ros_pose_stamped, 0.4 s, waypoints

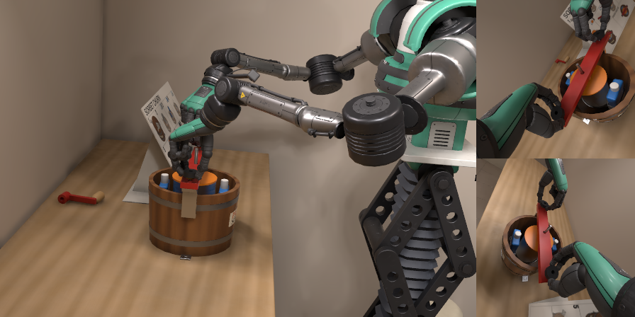R 506 -122 217, 0 -1 -100, 52 86 -1, 22, tips 12 27 124, 24 65 125, 6 64 124, -10 40 61, -21 40 55. L 504 122 212, 0 1 -100, -84 54 0, 23, tips 16 -29 124, 24 -67 125, 6 -68 125, -10 -40 61, -21 -39 56. Base. Camera 396 1422 645, 1 -96 -29, -100 -3 8
right_pose: {position: {x: 0.5057, y: -0.1220, z: 0.2166}, orientation: {x: 0.269, y: 0.963, z: -0.005, w: 0.003}}
right_gripper: {position: 0.0223}
right_thumb: {thumb_x: 0.0118, thumb_y: 0.0269, thumb_z: 0.1240}
right_index: {index_x: 0.0239, index_y: 0.0645, index_z: 0.1252}
right_middle: {middle_x: 0.0057, middle_y: 0.0637, middle_z: 0.1244}
right_ring: {ring_x: -0.0096, ring_y: 0.0400, ring_z: 0.0606}
right_little: {little_x: -0.0210, little_y: 0.0398, little_z: 0.0548}
left_pose: {position: {x: 0.5035, y: 0.1222, z: 0.2118}, orientation: {x: -0.481, y: 0.877, z: 0.004, w: 0.001}}
left_gripper: {position: 0.0233}
left_thumb: {thumb_x: 0.0159, thumb_y: -0.0288, thumb_z: 0.1240}
left_index: {index_x: 0.0239, index_y: -0.0666, index_z: 0.1250}
left_middle: {middle_x: 0.0058, middle_y: -0.0675, middle_z: 0.1245}
left_ring: {ring_x: -0.0095, ring_y: -0.0401, ring_z: 0.0613}
left_little: {little_x: -0.0206, little_y: -0.0395, little_z: 0.0559}
base: {forward: 0.0000, left: 0.0000, turn_left: 0.000}

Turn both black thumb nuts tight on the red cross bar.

right_pose: {position: {x: 0.5036, y: -0.1190, z: 0.2172}, orientation: {x: 0.614, y: 0.789, z: 0.001, w: 0.003}}
right_gripper: {position: 0.0075}
right_thumb: {thumb_x: 0.0188, thumb_y: 0.0406, thumb_z: 0.1205}
right_index: {index_x: 0.0229, index_y: 0.0571, index_z: 0.1232}
right_middle: {middle_x: 0.0058, middle_y: 0.0588, middle_z: 0.1225}
right_ring: {ring_x: -0.0097, ring_y: 0.0405, ring_z: 0.0579}
right_little: {little_x: -0.0212, little_y: 0.0409, little_z: 0.0520}
left_pose: {position: {x: 0.5053, y: 0.1218, z: 0.2140}, orientation: {x: -0.105, y: 0.994, z: -0.002, w: 0.000}}
left_gripper: {position: 0.0083}
left_thumb: {thumb_x: 0.0167, thumb_y: -0.0467, thumb_z: 0.1184}
left_index: {index_x: 0.0225, index_y: -0.0578, index_z: 0.1225}
left_middle: {middle_x: 0.0059, middle_y: -0.0602, middle_z: 0.1218}
left_ring: {ring_x: -0.0095, ring_y: -0.0406, ring_z: 0.0579}
left_little: {little_x: -0.0209, little_y: -0.0405, little_z: 0.0528}
base: {forward: 0.0000, left: 0.0001, turn_left: 0.000}
